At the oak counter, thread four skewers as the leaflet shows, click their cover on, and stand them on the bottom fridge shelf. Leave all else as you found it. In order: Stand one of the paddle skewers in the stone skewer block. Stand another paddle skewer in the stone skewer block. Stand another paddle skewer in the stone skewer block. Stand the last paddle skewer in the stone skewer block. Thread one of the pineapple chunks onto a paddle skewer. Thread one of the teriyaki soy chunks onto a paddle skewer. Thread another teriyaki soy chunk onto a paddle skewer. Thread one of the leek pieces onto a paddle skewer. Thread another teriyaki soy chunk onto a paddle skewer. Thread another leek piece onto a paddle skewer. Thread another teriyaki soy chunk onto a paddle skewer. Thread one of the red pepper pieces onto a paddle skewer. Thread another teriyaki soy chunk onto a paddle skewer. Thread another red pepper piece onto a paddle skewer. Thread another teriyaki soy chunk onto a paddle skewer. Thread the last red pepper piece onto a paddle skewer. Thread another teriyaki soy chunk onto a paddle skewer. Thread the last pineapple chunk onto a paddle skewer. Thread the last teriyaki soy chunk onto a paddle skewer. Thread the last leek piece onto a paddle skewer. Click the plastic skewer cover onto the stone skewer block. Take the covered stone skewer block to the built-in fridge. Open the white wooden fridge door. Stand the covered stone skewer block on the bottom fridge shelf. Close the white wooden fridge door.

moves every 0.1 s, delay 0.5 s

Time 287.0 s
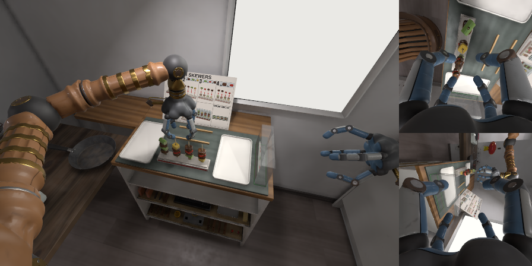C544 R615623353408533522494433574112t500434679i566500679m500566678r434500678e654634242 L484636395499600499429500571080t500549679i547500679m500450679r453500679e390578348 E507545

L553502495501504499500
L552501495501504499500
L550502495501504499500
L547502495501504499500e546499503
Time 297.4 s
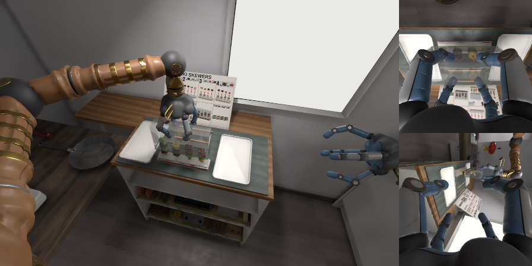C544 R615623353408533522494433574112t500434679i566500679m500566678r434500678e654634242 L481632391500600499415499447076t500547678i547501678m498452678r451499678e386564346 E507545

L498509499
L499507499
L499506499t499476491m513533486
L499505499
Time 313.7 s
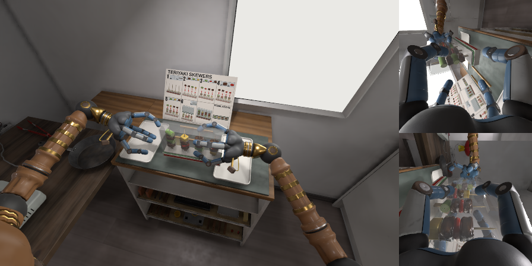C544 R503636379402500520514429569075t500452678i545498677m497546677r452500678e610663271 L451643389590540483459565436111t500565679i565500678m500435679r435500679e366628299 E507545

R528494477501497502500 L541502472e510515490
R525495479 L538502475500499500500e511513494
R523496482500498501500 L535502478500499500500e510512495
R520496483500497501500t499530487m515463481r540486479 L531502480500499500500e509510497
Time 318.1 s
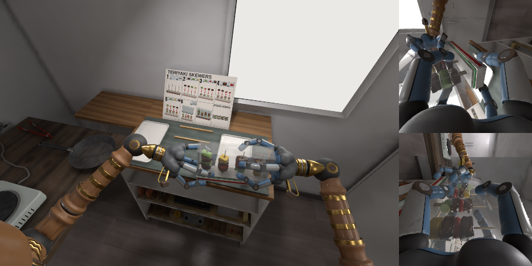C544 R540631351401500510508429570076t500451678i546498678m498546677r452500677e616666245 L509649354591540490464565433080t500549679i549500679m499449679r451500679e380650285 E507545

Rt498530487 E514495
Rt498530487 L500499499500500500500 E539487
Rt498530487 E571475
Rt498530487 E602465
Rt498530487 E628456
Rt498530487 E645450
Rt498530487i464522482 E653446
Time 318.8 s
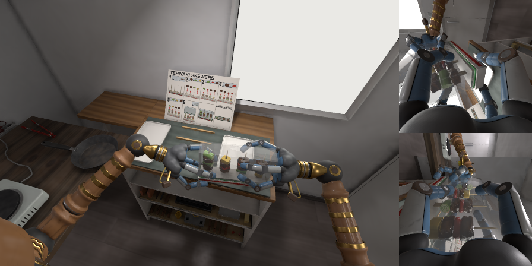C544 R543631350401499513510429570076t500451678i546498678m498546677r452500677e616666242 L513650354591540487462565434080t500549679i549500679m499449679r451500679e381650289 E509544

Rt498530487 Li493498498r508502498 E652447
Rt498530487 E640451
Rt498530487 E619459
Rt498530487 E590469
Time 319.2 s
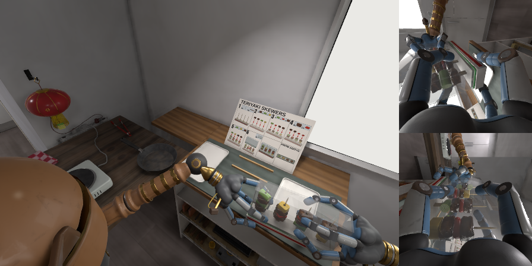C535 R590634320416499555539429559076t500451678i546498678m498546677r452500677e609669191 L564652336576540449437565457080t500549679i549501679m499449679r451500679e417653334 E534535

Rt498530487 E555481
Rt498530488
Rt498530488
Rt498530488i464523482
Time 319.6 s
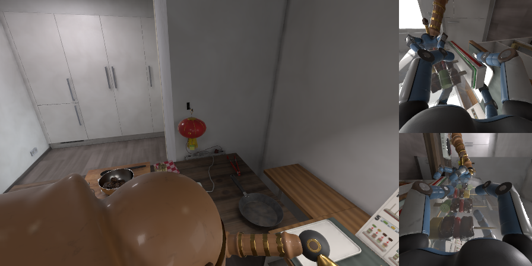C522 R626638248467499594567429523076t500451678i546498678m498546677r452500677e563673134 L615657277530540413424565503080t500549679i549500679m499450679r451500679e497658364 E571522

Rt498530487
Rt498530487
Rt498530487
Rt498530487
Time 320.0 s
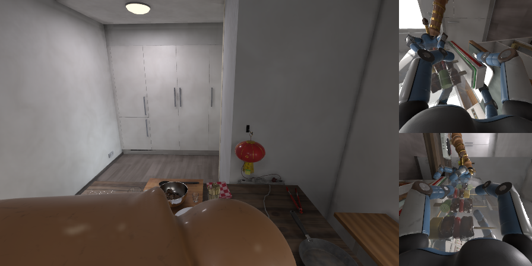C517 R627640217491499600571429506076t500451678i546498678m498546677r452500677e538675122 L624659248508540409427565522080t500549679i549500679m499450679r451500679e530660361 E585517

Rt498530487 B498501502
Rt498530487 B495504505
Rt498530487 B490509509
Rt498530487 B486513513
Rt498530487 Li493497498r508503498 B481516517
Rt498530487 B477519521
Rt498530487 B472522525
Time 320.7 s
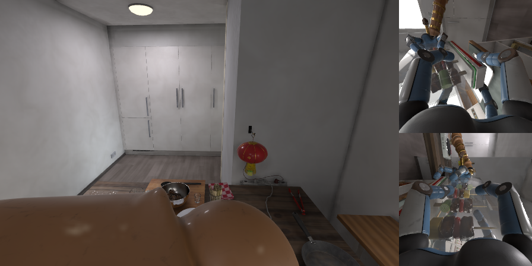C517 R626640217491499600571429506076t500451678i546498678m498546677r452500677e537675122 L624659247507540409427565522080t500549679i549500679m499450679r451500679e531660361 E586517

Rt498530487 B469525529
Rt498530487 B465528532
Rt498530487 B461530535
Rt498530487 B458533538
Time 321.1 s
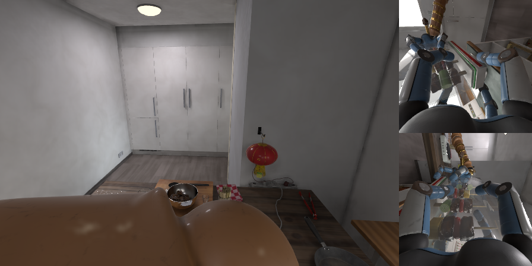C517 R626640217491499600571429506076t500451678i546498678m498546677r452500677e536675122 L623659247507540409427565522080t500549679i549500679m499450679r451500679e530660361 E586517

Rt498530487 B455536541
Rt498530487 B452538543
Rt498530487 B449539546
Rt498530487 B447540548
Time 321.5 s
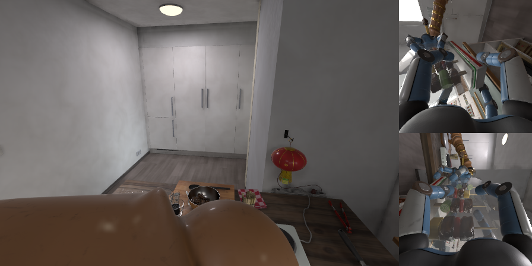C517 R626640217491499600571429506076t500451678i546498678m498546677r452500677e536675122 L623659247507540409427565522080t500549679i549500679m499450679r451500679e531660361 E586517

Rt498530487 B446542549
Rt498530487 B445543550
Rt498530487 B443544551
Rt498530487 B442545552
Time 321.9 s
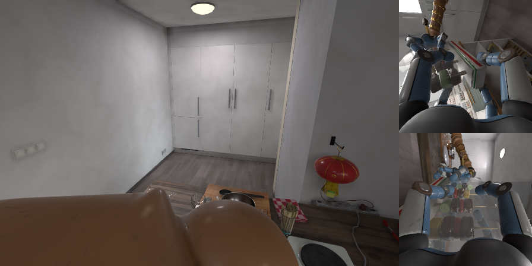C517 R626640216491499600571430506076t500451678i546498678m498546677r452500677e536675122 L623659247507540409427565522080t500549679i549500679m499450679r451500679e530660361 E586517

Rt498530487 B442545552
Rt498530487 B442544552
Rt498530487 B442544552
Rt498530487 B443544551
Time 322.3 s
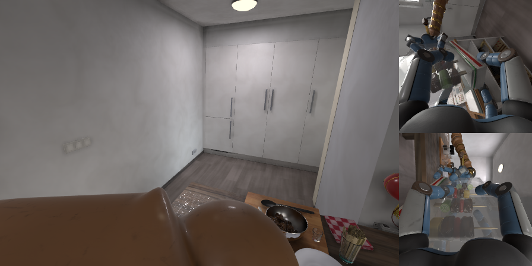C517 R626640216491499600571430506076t500451678i546498678m498546677r452500677e535675125 L624659247507540408427565522080t500549679i549500679m499450679r451500679e525660364 E586517

Rt498530487 Lm502509498 B445543550
Rt498530487 B446542549
Rt498530487 L499499499 B448540547
Rt498530487 B450538545
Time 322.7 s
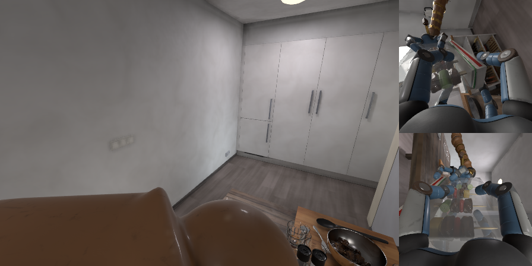C517 R626640216491499600571429506076t500451678i546498678m498546677r452500677e537675121 L624659247507539408427565522080t500549679i549500679m499450679r451500679e531660360 E586517

Rt498530487 B453537543
Rt498530487i464523481 B456535540
Rt498530487 B459532537
Rt498530487 B463530534
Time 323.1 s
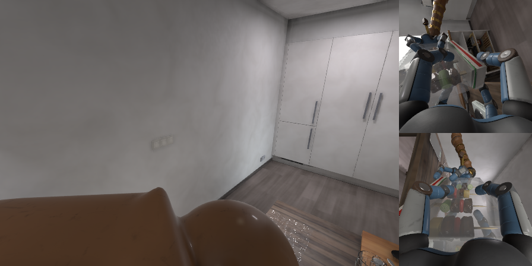C517 R626640216491499600571430506076t500451678i546498678m498546677r452500677e536675124 L624659247508539408427565522080t500549679i549500679m499450679r451500679e526660363 E586517

Rt498530487 B466527531
Rt498530487 B470524527
Rt498530487 B474521524
Rt498530487 B479518520
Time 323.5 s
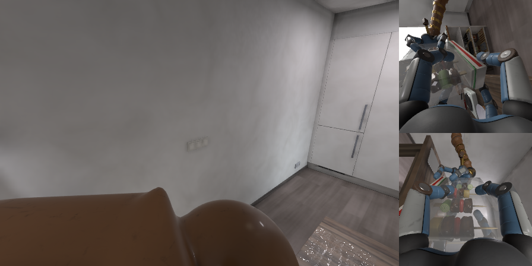C517 R627640216491499600571429506076t500451678i546498678m498546677r452500677e537675122 L624658247508540408427565522080t500549679i549500679m499450679r451500679e532660360 E586517

Rt498530487 B483514516
Rt498530487 B487511512
Rt498530487 B491507508
Rt498530487 B496504504
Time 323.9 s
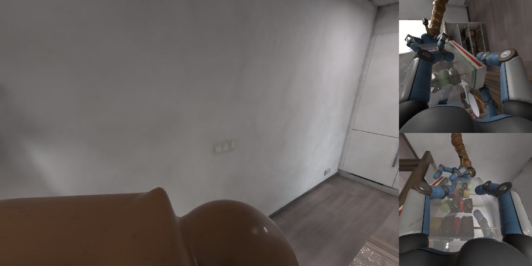C517 R627640216491499600571429506076t500451678i546498678m498546677r452500677e538675121 L624659247508540408427565522080t500549679i549500679m499450679r451500679e532660360 E586517

Rt498530487m523463481r540480479
Rt498530487
Rt498530487
Rt498530487
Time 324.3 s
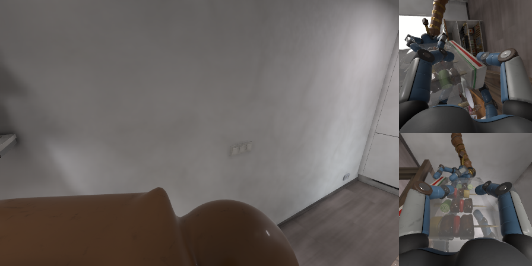C517 R627640216491499600571429506076t500451678i546498678m498546677r452500677e538675121 L624659247508540408427565522080t500549679i549500679m499450679r451500679e532660360 E586517

Rt498530487
Rt498530487
Rt498530487
Rt498530487
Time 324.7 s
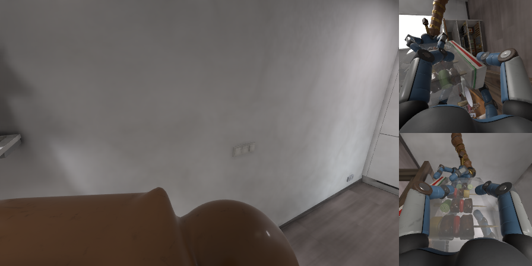C517 R627640216491499600571430506076t500451678i546498678m498546677r452500678e537675122 L624659247508540409427565522080t500549679i549500679m499450679r451500679e531660361 E586517

Rt498530487
Rt498530487
Rt498530487 E492500
Rt498530487 E471502
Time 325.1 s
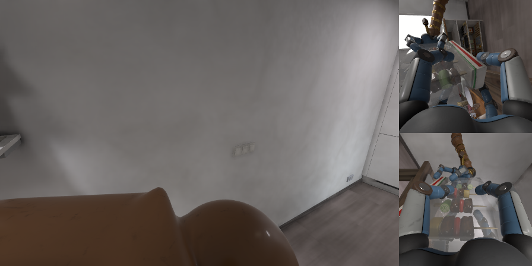C517 R627640216491499600571429506076t500451678i546498678m498546677r452500678e537675122 L624659247508540409427565522080t500549679i549500679m499450679r451500679e531660361 E586517

Rt498530487 E442505
Rt498530487 E410509
Rt498530487 E383512
Rt498530487 E361514
Rt498530487 E346515
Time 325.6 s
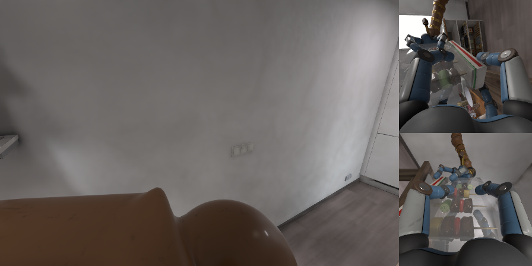C517 R627640219490499599571429507076t500451678i546498678m498546677r452500678e539675123 L623659249509540409427565521080t500549679i549500679m499450679r451500679e529660361 E585517

Rt498530487 E340515
Rt498530487 E343515
Rt498530487 E355514
Rt498530487 E374512
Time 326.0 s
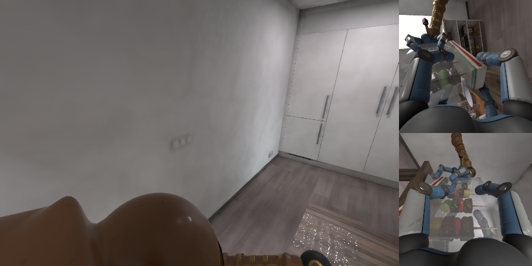C519 R621639267452499588562429533076t500451678i546498678m498546677r452500678e577674144 L607658294544540419424565491080t500549679i549500679m499450679r451500679e476659361 E562520

Rt498530487 E401510
Rt498530487 E433507
Rt498530487
Rt498530487
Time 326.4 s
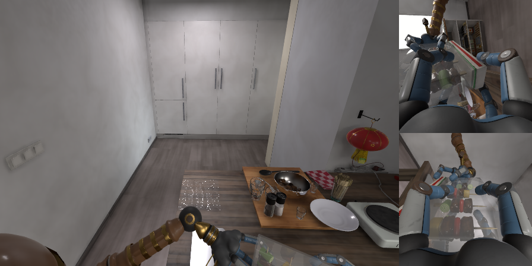C523 R571638333407499537527429566076t500451678i546498678m498546677r452500678e614673211 L542656344585540465447565445080t500549679i549500679m499450679r451500679e399657314 E523523

Rt498530487
Rt498530487
Rt498530487
Rt498530487
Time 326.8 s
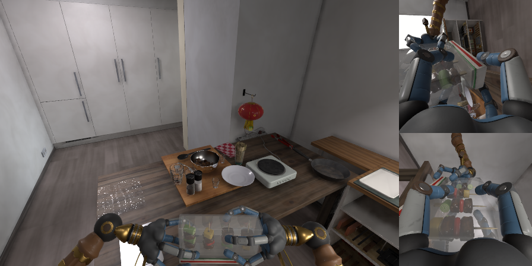C525 R523637352400499497498429571076t500451678i546498678m498546677r452500678e613672257 L492655350592540503474565429080t500549679i549500679m499450679r451500679e374656264 E499526

Rt498530487
Rt498530487 B500502500
Rt498530487 Lm503509498r508501498 B501507500
Rt498530487 B501515499
Rt498530487 B502525499
Rt498530487 B503534498
Rt498530487 B504541498
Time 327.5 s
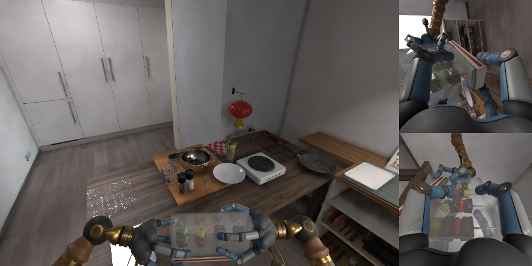C526 R519637352400499493496429571076t500451678i546498678m498546677r452500678e612672261 L489655350592540506476565428080t500549679i549500679m499450679r451500679e373656260 E497526

Rt498530487 B504547498
Rt498530487 B505553497
Rt498530487 B505558497
Rt498530487 B506562497
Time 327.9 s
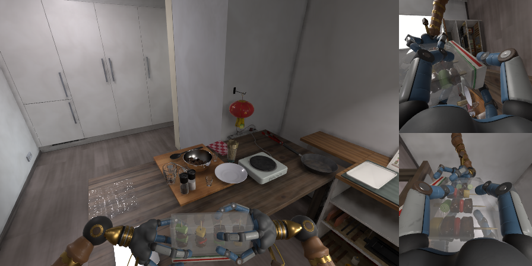C526 R518637352400499493496429571076t500451678i546498678m498546677r452500678e610672261 L488655350591540506476565428080t500549679i549500679m499449679r451500679e371656260 E497526

Rt498530487 B506566497
Rt498530487 B506568496
Rt498530487 B506568496
Rt498530487 B506567497
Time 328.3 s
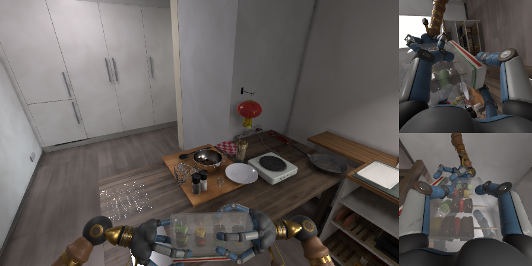C526 R519637352400499493496429571076t500451678i546498678m498546677r452500678e611672261 L488655350592540506476565428080t500549679i549500679m499449679r451500679e372656260 E497526

Rt498530487 B506566497
Rt498530487 B506563497
Rt498530487 B506559497
Rt498530487 B505554497
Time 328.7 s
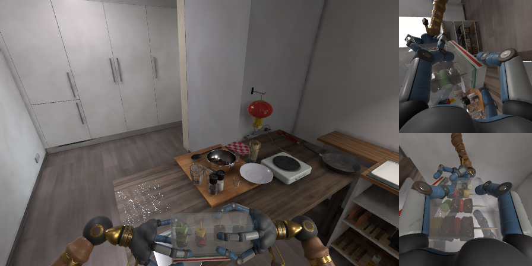C526 R519637352400499493496429571076t500451678i546498678m498546677r452500678e612672261 L488655350592540506476565428080t500549679i549500679m499449679r451500679e373656260 E497526

Rt498530487 B504549497
Rt498530487 B503542498
Rt498530487 B503534499
Rt498530487 B503526499
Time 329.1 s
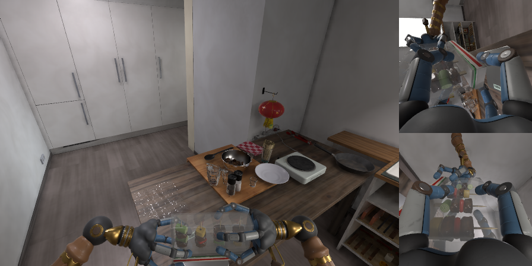C526 R519637352400499493496429571076t500451678i546498678m498546677r452500678e612672261 L489655350592540506476565428080t500549679i549500679m499449679r451500679e373656260 E497526

Rt498530487 B502518499
Rt498530487 B501509499
Rt498530487 B502504500
Rt498530487 B507508499
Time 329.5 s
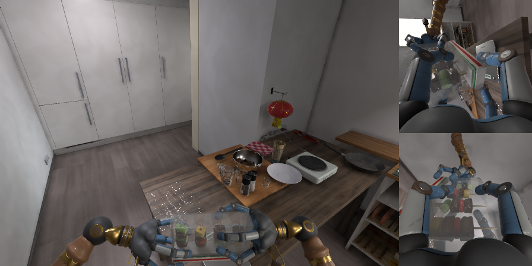C526 R519637352400499493496429571076t500451678i546498678m498546677r452500678e613672261 L489655350592539506476565428080t500549679i549500679m499449679r451500679e374656260 E497526

Rt498530487 B514517498
Rt498530487 B522526498
Rt498530487 B528534498
Rt498530487 B533541498
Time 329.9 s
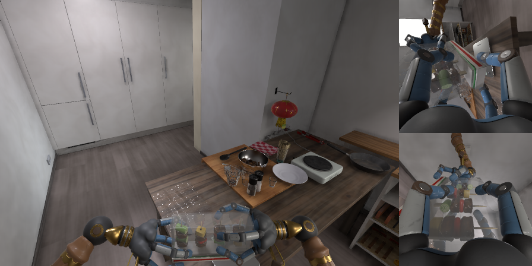C526 R520637352400499493496429571076t500451678i546498678m498546677r452500678e613672261 L489655350592539506476565428080t500549679i549500679m499449679r451500679e374656260 E497526

Rt498530487 B537545497
Rt498530487 B540548496
Rt498530487 Lr508503498 B542550496
Rt498530487 B542550496
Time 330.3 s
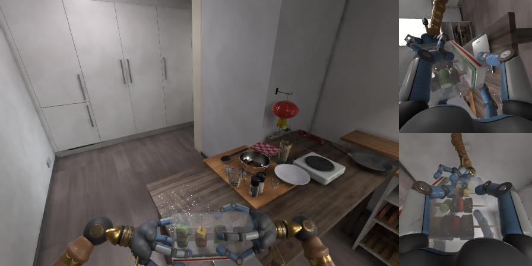C525 R518637353400499493496429571076t500451678i546498678m498546677r452500678e610672262 L488655351591540506476565428080t500549679i549500679m499449679r451500679e371657261 E497526

Rt498530487 B541549496
Rt498530487 B538546497
Rt498530487 B534541497
Rt498530487 B530536497
